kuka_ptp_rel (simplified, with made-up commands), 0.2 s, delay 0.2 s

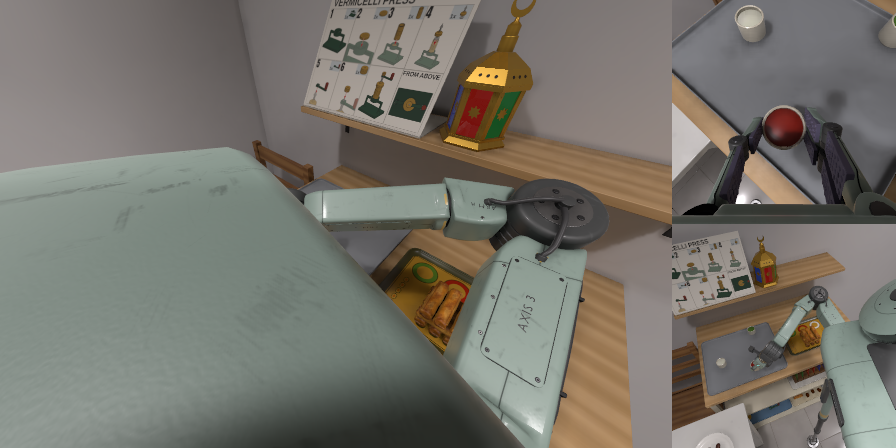R joints -14 108 -85 130 -105 82 92, 355 465 68, 29 44 -85, 83 -56 0, 51. Torso joints 620. Base. Head 58 42. Camera 200 71 516, 39 63 -67, 85 -53 0

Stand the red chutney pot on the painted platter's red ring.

PTP_REL {A1 7.64, A2 -0.79, A3 1.68, A4 1.94, A5 0.56, A6 -0.45, A7 -2.56}
GRIP(47.0)
